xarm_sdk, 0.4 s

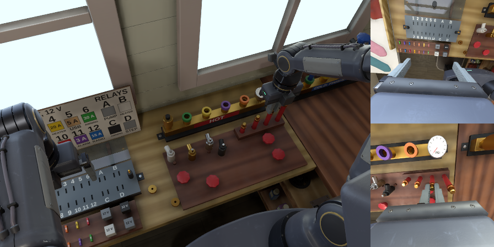R 445 -262 109, 0 0 -100, 0 -100 0, 11. L 337 350 278, 0 0 -100, 0 -100 0, 110. Base. Camera 38 193 884, 49 -19 -85, -35 -94 1
right.set_servo_cartesian([444.5, -261.8, 108.7, -180.0, -0.1, -0.1])
right.set_gripper_position(88)
left.set_servo_cartesian([337.0, 349.5, 277.9, 180.0, 0.1, 0.0])
left.set_gripper_position(850)
base.move(0.0, 0.0, 0.0)

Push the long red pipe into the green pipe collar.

right.set_servo_cartesian([444.6, -261.7, 116.6, -180.0, -0.2, -0.1])
right.set_gripper_position(0)
left.set_servo_cartesian([336.9, 349.6, 277.9, 180.0, 0.0, 0.0])
base.move(-0.2, 0.1, 0.0)
